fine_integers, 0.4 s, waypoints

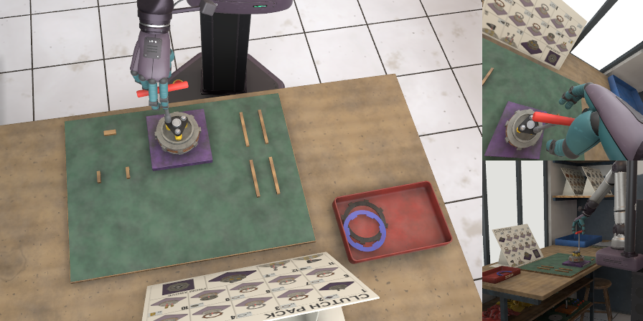R 471 -131 1059, -1 0 -100, 99 -11 -1, 65, tips 15 7 124, 24 87 126, 6 87 126, -10 41 61, -22 40 55. Base. Camera 1056 -9 1949, -42 4 -90, 0 100 4
47095,-13121,105948,-23336,-20903,41,6527,1520,666,12443,2383,8713,12561,639,8673,12558,-981,4079,6109,-2181,3990,5521,0,0,0

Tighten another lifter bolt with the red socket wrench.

47376,-13125,106161,-27314,-15458,4,6635,1531,619,12440,2382,8786,12557,638,8748,12558,-979,4073,6382,-2176,3970,5747,-2,-1,-3
